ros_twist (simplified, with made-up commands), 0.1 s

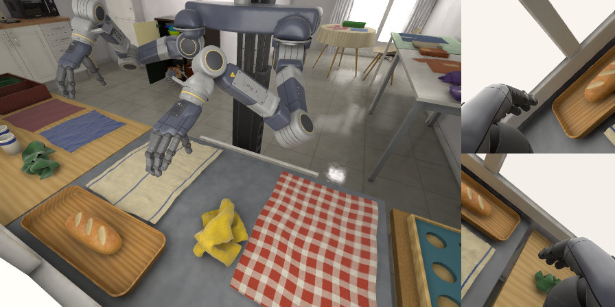R 493 -348 1080, 0 0 -100, 100 0 0, 96, tips 15 -12 123, 21 106 124, 4 106 125, -13 107 122, -28 104 102. L 604 86 1033, 21 3 -98, -97 14 -20, 96, tips 15 12 123, 21 -106 124, 4 -106 125, -13 -107 122, -28 -104 102. Base. Camera 880 383 1364, -69 -34 -64, -45 89 1

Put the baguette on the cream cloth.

right_twist: {linear: {x: 0.004, y: -0.001, z: -0.002}, angular: {x: 0.00, y: 0.00, z: 0.00}}
right_gripper: {position: 0.096}
right_thumb: {thumb_x: 0.000, thumb_y: 0.000, thumb_z: 0.000}
right_index: {index_x: 0.000, index_y: 0.000, index_z: 0.000}
right_middle: {middle_x: 0.000, middle_y: 0.000, middle_z: 0.000}
right_ring: {ring_x: 0.000, ring_y: 0.000, ring_z: 0.000}
right_little: {little_x: 0.000, little_y: 0.000, little_z: 0.000}
left_twist: {linear: {x: -0.073, y: 0.035, z: -0.171}, angular: {x: -0.07, y: 0.50, z: 0.09}}
left_gripper: {position: 0.096}
left_thumb: {thumb_x: 0.000, thumb_y: 0.000, thumb_z: 0.000}
left_index: {index_x: 0.000, index_y: 0.000, index_z: 0.000}
left_middle: {middle_x: 0.000, middle_y: 0.000, middle_z: 0.000}
left_ring: {ring_x: 0.000, ring_y: 0.000, ring_z: 0.000}
left_little: {little_x: 0.000, little_y: 0.000, little_z: 0.000}
cmd_vel: {linear: {x: 0.000, y: 0.000}, angular: {z: 0.00}}
